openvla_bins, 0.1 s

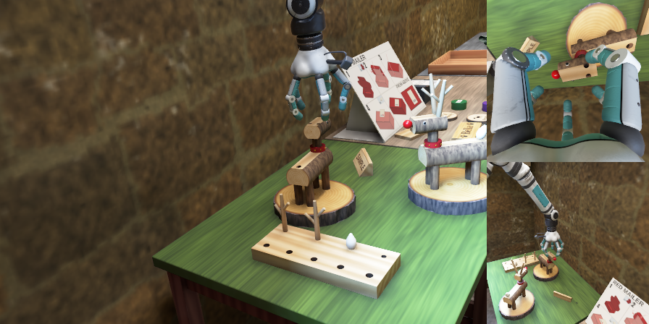R 184 -133 1113, 19 88 43, -96 8 27, 94, tips 0 -55 147, 53 -17 146, 32 44 146, -33 44 146, -53 -17 146. Base. Camera 544, -13 -92 -36

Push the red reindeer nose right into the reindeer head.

129 133 130 128 128 128 152 128 128 128 128 128 128 128 128 128 128 128 128 128 128 128 128 128 128
